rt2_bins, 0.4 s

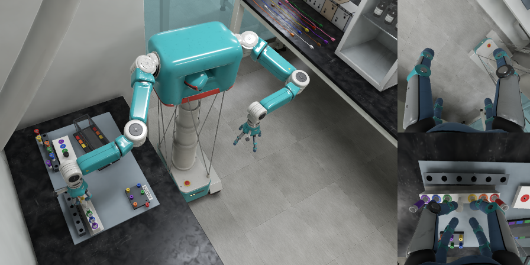R 378 -697 134, -1 0 -100, -77 64 0, 34, tips 0 -24 123, 24 0 123, 0 24 123, -24 0 123. L 395 135 152, 0 0 -100, -2 -100 0, 126, tips 0 73 123, 73 0 123, 0 -73 123, -73 0 123. Base. Camera 1141 -642 1483, -52 33 -79, 44 89 9

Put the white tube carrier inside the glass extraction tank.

0 134 131 128 128 128 130 186 128 128 128 128 128 128 128 128 128 128 128 128 127 130 128 128 128 130 0 128 128 128 128 128 128 128 128 128 128 128 128 128 128 128
